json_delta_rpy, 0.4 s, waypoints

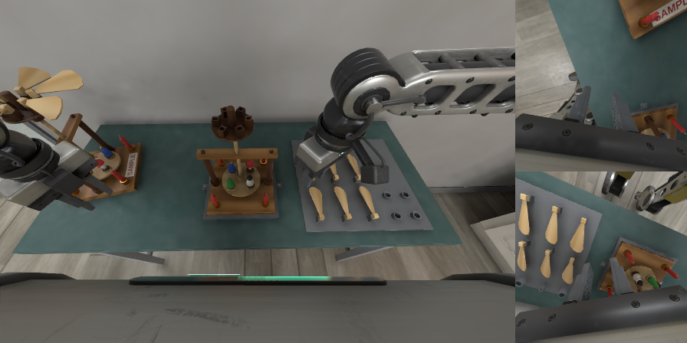R 308 -123 1010, 0 1 -100, -58 82 1, 29. L 270 360 982, 0 0 -100, 89 -46 0, 34. Base. Head 0 57. Camera 110 0 1334, 55 0 -84, 0 -100 0

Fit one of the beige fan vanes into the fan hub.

{"right": {"position": {"x": -26.3, "y": -52.3, "z": -98.8}, "rotation": {"roll": -0.4, "pitch": 0.0, "yaw": -25.9}}, "left": {"position": {"x": 0.0, "y": -0.1, "z": 0.0}}, "base": {"forward": -0.1, "left": 0.0, "turn_left": 0.0}}
